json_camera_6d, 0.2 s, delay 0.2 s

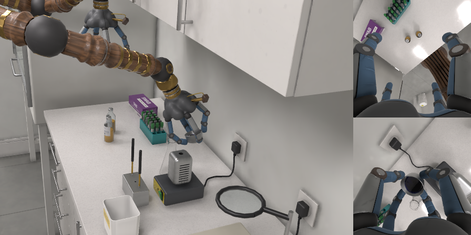R 62 61 1536, 40 78 47, -84 52 -14, 61, tips 0 -40 179, 41 -1 178, 1 41 179, -40 0 178. L -308 -269 1736, -6 90 43, 40 42 -82, 195, tips 0 110 179, 110 0 179, 0 -110 179, -110 0 179. Camera 904, 6 -90 -43
{"right": {"position": [0.062, 0.061, 1.536], "rotation": [0.352, 0.345, -0.870, -0.844, 0.519, -0.136], "gripper": 0.061, "thumb": [0.000, -0.040, 0.179], "index": [0.041, -0.001, 0.178], "middle": [0.001, 0.041, 0.179], "ring": [-0.040, 0.000, 0.178]}, "left": {"position": [-0.308, -0.269, 1.736], "rotation": [0.916, -0.119, 0.383, 0.396, 0.419, -0.817], "gripper": 0.195, "thumb": [0.000, 0.110, 0.179], "index": [0.110, 0.000, 0.179], "middle": [0.000, -0.110, 0.179], "ring": [-0.110, 0.000, 0.179]}}

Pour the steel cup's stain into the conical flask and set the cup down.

{"right": {"position": [0.059, 0.061, 1.537], "rotation": [0.351, 0.329, -0.877, -0.835, 0.534, -0.134], "gripper": 0.047, "thumb": [0.000, -0.038, 0.178], "index": [0.036, 0.000, 0.177], "middle": [0.002, 0.035, 0.177], "ring": [-0.036, 0.000, 0.177]}, "left": {"position": [-0.308, -0.269, 1.736], "rotation": [0.916, -0.120, 0.383, 0.396, 0.418, -0.817], "gripper": 0.195, "thumb": [0.000, 0.110, 0.179], "index": [0.110, 0.000, 0.179], "middle": [0.000, -0.110, 0.179], "ring": [-0.110, 0.000, 0.179]}}
